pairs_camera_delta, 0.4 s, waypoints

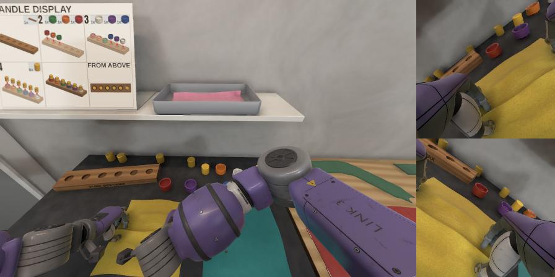R -103 315 458, 0 82 58, 4 -58 82, 35, tips 15 23 124, 21 65 124, 4 81 125, -12 70 122. L -292 310 466, 0 81 58, -4 58 -81, 27, tips 16 -30 123, 21 -62 124, 4 -81 125, -13 -68 122. Base. Head 0 35. Camera 536, 0 -82 -57

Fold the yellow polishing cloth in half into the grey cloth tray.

R: position x=+1 y=+2 z=+1 rotation rx=+0.0 ry=+0.1 rz=-0.1 grip=-12 thumb thumb_x=+0 thumb_y=+8 thumb_z=-1 index index_x=+0 index_y=-3 index_z=+0 middle middle_x=+0 middle_y=-7 middle_z=+0 ring ring_x=+0 ring_y=-3 ring_z=+0 | L: position x=+0 y=+3 z=+0 rotation rx=-0.6 ry=+0.0 rz=-0.1 grip=-7 thumb thumb_x=+0 thumb_y=-3 thumb_z=+0 index index_x=+0 index_y=+3 index_z=+0 middle middle_x=+0 middle_y=+8 middle_z=+0 ring ring_x=+0 ring_y=+2 ring_z=+0 | base forward=+0 left=+0 turn_left=+0.0
